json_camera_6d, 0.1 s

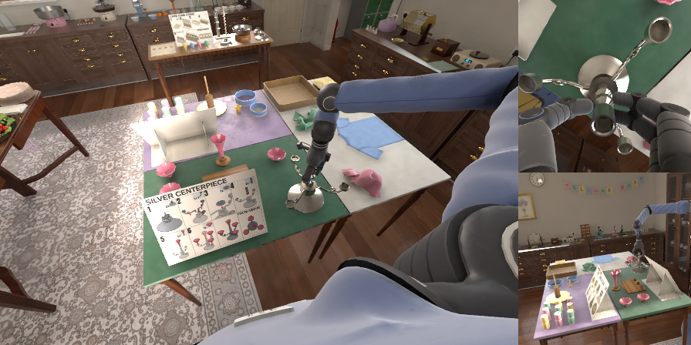R 227 13 916, 3 64 77, 57 -64 52, 26, tips 0 -29 159, 15 20 160, -15 20 160. Base. Head -24 49. Camera 879, -2 -65 -76
{"arm": {"position": [0.227, 0.013, 0.916], "rotation": [-0.820, -0.424, 0.384, 0.571, -0.639, 0.516], "gripper": 0.026, "thumb": [0.000, -0.029, 0.159], "index": [0.015, 0.020, 0.160], "middle": [-0.015, 0.020, 0.160]}, "base": [0.000, 0.000, 0.000], "head": [-0.418, 0.855]}

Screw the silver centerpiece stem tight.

{"arm": {"position": [0.227, 0.013, 0.916], "rotation": [-0.820, -0.424, 0.384, 0.572, -0.638, 0.515], "gripper": 0.016, "thumb": [0.000, -0.020, 0.156], "index": [0.015, 0.014, 0.157], "middle": [-0.015, 0.014, 0.157]}, "base": [0.000, 0.000, 0.000], "head": [-0.417, 0.855]}
